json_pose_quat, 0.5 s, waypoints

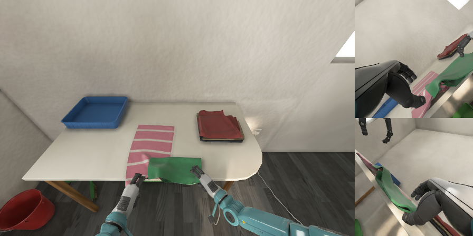R 422 -92 25, 61 43 -66, 54 38 75, 50, tips 15 16 124, 21 79 125, 4 81 125. L 336 155 117, 63 -11 -77, -76 14 -64, 51, tips 14 -14 124, 21 -80 125, 4 -80 125. Base. Head 0 42. Camera 113 0 712, 74 0 -67, 0 -100 0
{"right": {"position": [0.422, -0.092, 0.025], "rotation": [0.190, 0.417, 0.810, 0.365], "gripper": 0.050, "thumb": [0.015, 0.016, 0.124], "index": [0.021, 0.079, 0.125], "middle": [0.004, 0.081, 0.125]}, "left": {"position": [0.336, 0.155, 0.117], "rotation": [0.218, -0.603, 0.721, -0.262], "gripper": 0.051, "thumb": [0.014, -0.014, 0.124], "index": [0.021, -0.080, 0.125], "middle": [0.004, -0.080, 0.125]}, "base": [0.000, 0.000, 0.000], "head": [0.000, 0.734]}

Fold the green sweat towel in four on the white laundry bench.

{"right": {"position": [0.421, -0.094, 0.042], "rotation": [0.187, 0.415, 0.812, 0.365], "thumb": [0.016, 0.014, 0.124], "index": [0.021, 0.080, 0.125], "middle": [0.004, 0.079, 0.125]}, "left": {"gripper": 0.052, "thumb": [0.015, -0.013, 0.124]}}
